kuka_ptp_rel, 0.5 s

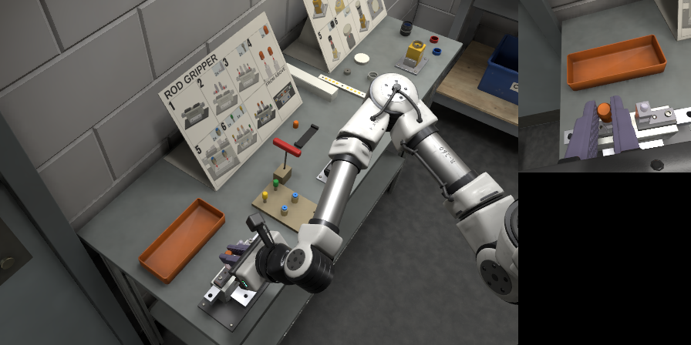R joints 8 104 -95 133 -132 91 109, 593 357 1033, 73 27 -63, 34 -94 0, 15. Torso joints 687. Base. Camera 199 556 1854, 51 -35 -78, -56 -83 0

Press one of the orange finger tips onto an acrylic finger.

PTP_REL {A1 -0.27, A2 -0.15, A3 -0.11, A4 -0.25, A5 0.09, A6 0.34, A7 0.28}
GRIP(29.6)
